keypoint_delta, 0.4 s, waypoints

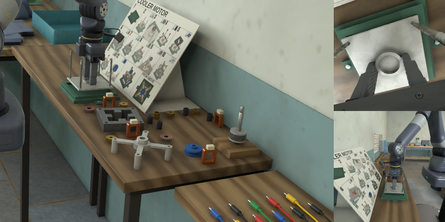R -181 571 1641, 0 100 0, 46 0 -89, 42. Camera 1442, 4 37 93, 99 -10 0

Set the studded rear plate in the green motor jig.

R500515499504500491495501508
